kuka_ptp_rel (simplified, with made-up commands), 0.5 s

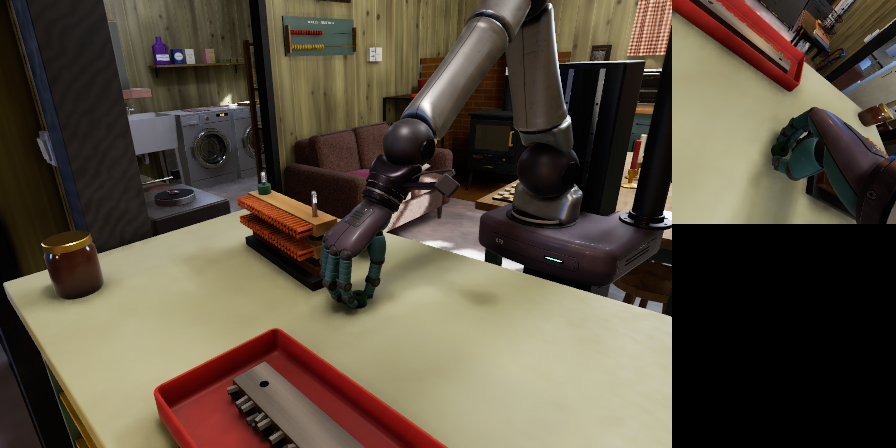R joints 10 21 10 108 -11 14 9, 571 9 969, 0 0 -100, 100 0 0, 20, tips 15 29 124, 21 64 125, 4 63 125, -12 59 122, -28 61 110. Torso joints 655. Base. Camera 916 449 1294, -54 -77 -35, -81 59 -4

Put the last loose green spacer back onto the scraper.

PTP_REL {A1 1.10, A2 -1.63, A3 1.24, A4 -0.77, A5 0.88, A6 2.43, A7 -0.92}
GRIP(3.6)
SET_thumb({thumb_x 0.3, thumb_y 5.4, thumb_z -1.0})
SET_index({index_x -0.7, index_y -2.9, index_z -1.0})
SET_middle({middle_x 0.0, middle_y -2.9, middle_z -1.0})
SET_ring({ring_x 0.0, ring_y -1.9, ring_z 0.1})
SET_little({little_x -0.1, little_y -2.1, little_z 0.0})
